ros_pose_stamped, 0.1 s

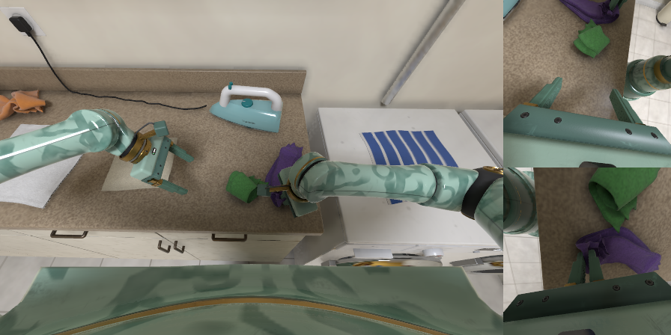R 328 -98 935, 21 9 -97, 92 32 23, 8. L 373 177 997, 0 -57 -82, -100 1 -1, 89. Base. Head 0 58. Camera 105 0 1459, 53 0 -85, 0 -100 0
right_pose: {position: {x: 0.3276, y: -0.0976, z: 0.9353}, orientation: {x: 0.573, y: 0.811, z: 0.097, w: 0.061}}
right_gripper: {position: 0.0082}
left_pose: {position: {x: 0.3729, y: 0.1767, z: 0.9974}, orientation: {x: 0.671, y: -0.679, z: 0.213, w: 0.209}}
left_gripper: {position: 0.0893}
base: {forward: 0.0000, left: 0.0000, turn_left: 0.000}
head: {pan: -0.001, tilt: 1.013}

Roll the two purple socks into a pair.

right_pose: {position: {x: 0.3187, y: -0.1006, z: 0.9459}, orientation: {x: 0.591, y: 0.805, z: 0.049, w: 0.029}}
right_gripper: {position: 0.0085}
left_pose: {position: {x: 0.3730, y: 0.1770, z: 0.9972}, orientation: {x: 0.671, y: -0.679, z: 0.213, w: 0.209}}
base: {forward: 0.0000, left: -0.0001, turn_left: 0.000}
